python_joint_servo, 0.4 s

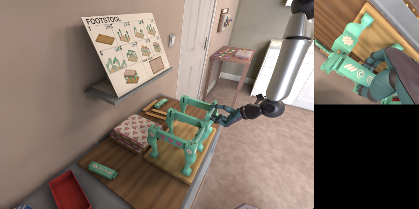R joints 48 62 18 130 -10 -59 151, 474 -180 223, 98 -20 -1, -2 -8 -100, 33, tips 16 22 124, 24 70 125, 6 70 125, -10 43 56, -22 42 51. Torso joints 867. Base. Camera 506 487 659, 30 -78 -55, -93 -36 1
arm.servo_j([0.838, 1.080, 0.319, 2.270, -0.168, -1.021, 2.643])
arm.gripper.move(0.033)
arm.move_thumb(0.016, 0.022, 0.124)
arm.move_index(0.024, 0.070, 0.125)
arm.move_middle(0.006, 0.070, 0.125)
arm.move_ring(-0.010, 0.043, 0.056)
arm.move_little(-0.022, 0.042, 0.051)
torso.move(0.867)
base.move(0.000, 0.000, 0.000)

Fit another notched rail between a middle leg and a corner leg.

arm.servo_j([0.903, 1.113, 0.359, 2.260, -0.218, -1.004, 2.649])
arm.gripper.move(0.018)
arm.move_thumb(0.016, 0.038, 0.120)
arm.move_index(0.023, 0.062, 0.123)
arm.move_middle(0.006, 0.062, 0.122)
arm.move_ring(-0.010, 0.042, 0.056)
arm.move_little(-0.021, 0.041, 0.051)
